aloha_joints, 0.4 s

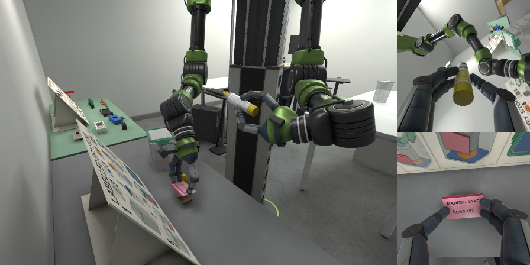R joints -21 12 74 30 -53 120, 565 2 61, 15 -3 -99, -39 -92 -3, 55, tips 0 -35 146, 12 37 147, -12 37 147. L joints 19 13 79 -109 105 45, 479 145 310, -37 -91 21, 54 -39 -75, 16, tips 0 17 144, 12 -17 146, -12 -15 145. Torso joints 759. Base. Camera 989 316 457, -79 -48 -39, -51 86 -1
[0.335, 0.233, 1.371, -1.899, 1.834, 0.783, 0.12, 0.000, 0.017, 0.144, 0.012, -0.017, 0.146, -0.012, -0.015, 0.145, -0.369, 0.205, 1.299, 0.519, -0.932, 2.102, 0.43, 0.000, -0.035, 0.146, 0.012, 0.037, 0.147, -0.012, 0.037, 0.147, 0.759, 0.000, 0.000, 0.000]

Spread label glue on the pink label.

[0.334, 0.234, 1.369, -1.899, 1.833, 0.783, 0.01, 0.000, -0.001, 0.137, 0.012, 0.002, 0.137, -0.012, 0.001, 0.138, -0.403, -0.015, 1.487, 0.525, -0.619, 1.862, 0.31, 0.000, -0.032, 0.145, 0.012, 0.034, 0.147, -0.012, 0.035, 0.147, 0.759, 0.000, 0.000, 0.000]
